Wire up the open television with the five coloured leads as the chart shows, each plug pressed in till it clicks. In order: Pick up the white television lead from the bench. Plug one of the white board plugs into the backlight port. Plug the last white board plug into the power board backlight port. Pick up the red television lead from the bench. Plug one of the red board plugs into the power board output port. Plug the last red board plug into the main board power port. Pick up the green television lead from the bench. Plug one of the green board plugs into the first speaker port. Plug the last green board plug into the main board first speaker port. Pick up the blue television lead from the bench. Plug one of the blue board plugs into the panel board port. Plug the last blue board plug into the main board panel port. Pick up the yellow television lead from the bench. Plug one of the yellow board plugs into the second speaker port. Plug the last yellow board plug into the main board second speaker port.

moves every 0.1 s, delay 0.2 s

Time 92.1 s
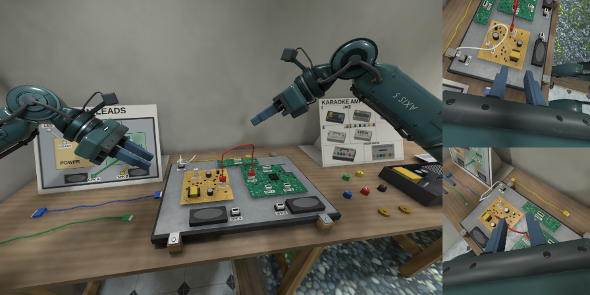C530 R525533351437567540554501584033e612539298 L452556330570570515521500402028e375548264

R487474497499517499500 L456517491500502500500
R487474497499516499500 L455517491500502500500
R488476497499515499500 L458516491
R493486498500509499500 L475510494
hold
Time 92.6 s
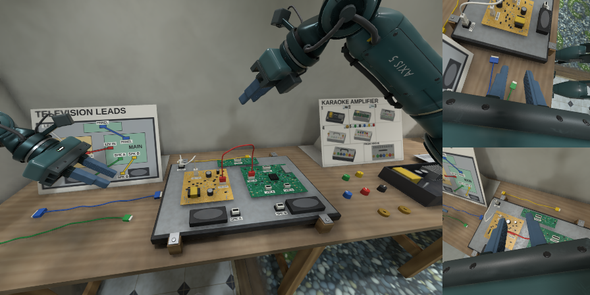C530 R517518349454569556577501563033e601525304 L426566324570570512517500401028e369550248

R502500501
R501500501500500500500
L497501500500501500500
L482505497
L467509494500502500500
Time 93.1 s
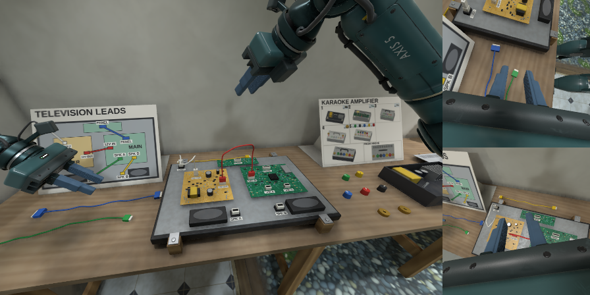C530 R516514349459569560582500557033e597521306 L420569322570571512517500401028e368549244

L460511494
L461511494500502500500
L464513494
L467516494500501501500
L472521495500501501500
